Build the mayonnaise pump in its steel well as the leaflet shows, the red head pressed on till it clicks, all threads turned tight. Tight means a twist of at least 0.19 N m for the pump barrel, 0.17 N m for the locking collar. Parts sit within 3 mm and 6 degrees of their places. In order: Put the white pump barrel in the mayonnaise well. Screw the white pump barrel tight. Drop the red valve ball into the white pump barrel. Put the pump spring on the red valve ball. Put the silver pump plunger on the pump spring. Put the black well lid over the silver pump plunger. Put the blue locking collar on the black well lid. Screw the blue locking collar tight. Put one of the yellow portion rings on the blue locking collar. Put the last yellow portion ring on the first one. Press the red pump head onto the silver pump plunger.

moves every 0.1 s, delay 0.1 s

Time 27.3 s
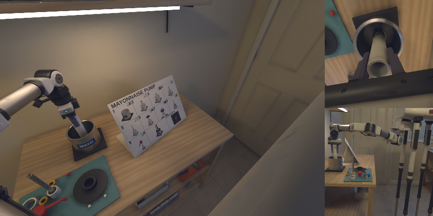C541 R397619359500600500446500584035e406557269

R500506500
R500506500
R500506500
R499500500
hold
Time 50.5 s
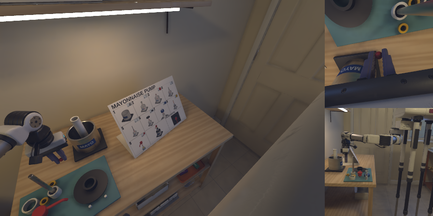C541 R394629322500600499419499441015e400572234

R504455532
R505463539
R505473547
R505482551500500500500
R504492549
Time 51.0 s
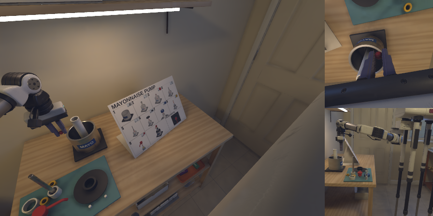C541 R397608343500600500419500441015e402563257

R504500543
R502505528
R501508514
hold
hold
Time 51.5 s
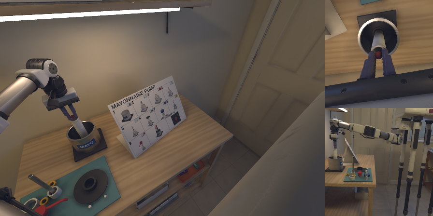C541 R398609359500600500419500441015e405563270

hold
hold
R499501500500500500513
hold
R500500500
hold
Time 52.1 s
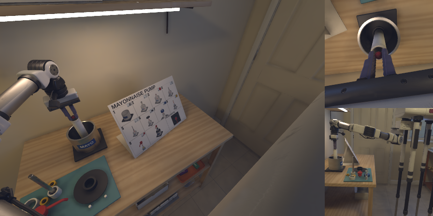C541 R398609359500600500419500441018e405564270

hold
hold
hold
hold
hold
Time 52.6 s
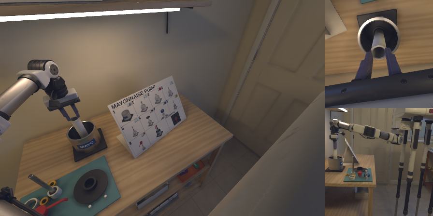C541 R398609359500600500419500441028e405563270

hold
hold
hold
R500494500500500500517
R500489497
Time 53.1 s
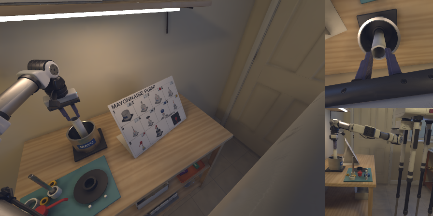C541 R398609359500600500419500441028e405563270

R499490485
R497495471
R496498457
R496499447500499499500
R495500442500498499500
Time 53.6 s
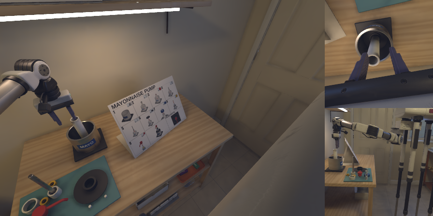C541 R397606344499600500419500441045e402562252

R495501441
R495502442499498500500
R496503442499497500500
R496504442
R495505441499498499500
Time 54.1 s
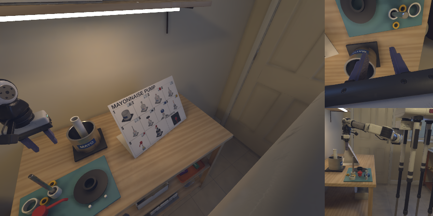C541 R395606313499600501422500437045e404564221

R495506442499497499500
R495509443500497499500
R493515444500498500500
R492520445499498500500
R493526449499497500500
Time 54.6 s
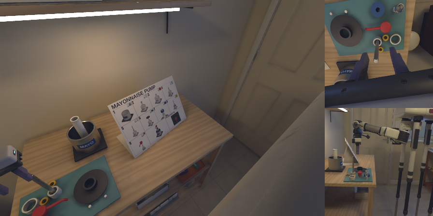C541 R392612282500600501425500434045e415571194

R494532454
R495538463500498500500
R496542473
R498537485499499500500
R499527494499499500500
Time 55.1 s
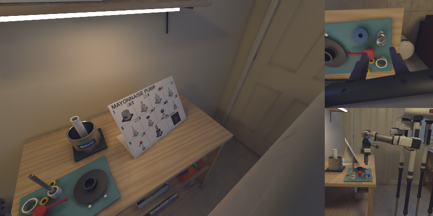C541 R389631262500600501427500432045e426582180

R500514498
hold
hold
hold
R499508502
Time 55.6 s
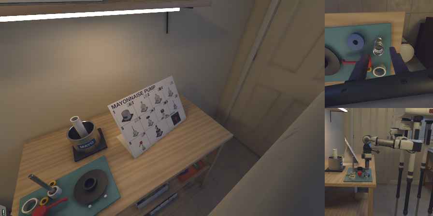C541 R389637261500600500428500431045e426584179

R499517503
R500520502
R500516501e500512501
R500509500
R500503500
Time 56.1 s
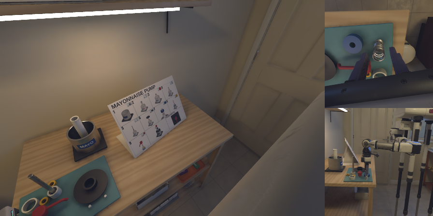C541 R389644262500600500428500431045e426588180

hold
hold
R500500500499500500476
hold
hold
hold
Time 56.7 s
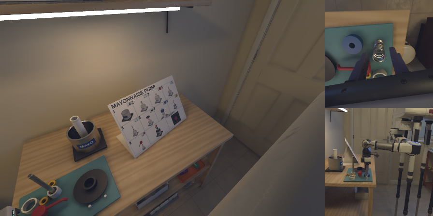C541 R389644262500600499428499431045e425588180

hold
hold
R500500500500500500495
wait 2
R500488500
R500476501
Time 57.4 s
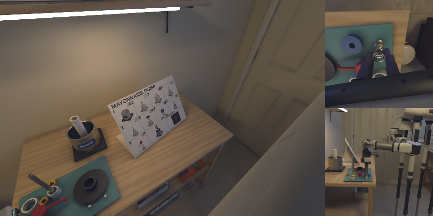C541 R389642262500600499428499431024e425587180

R502475503
R505480507
R512477519
R518471531
R521467540
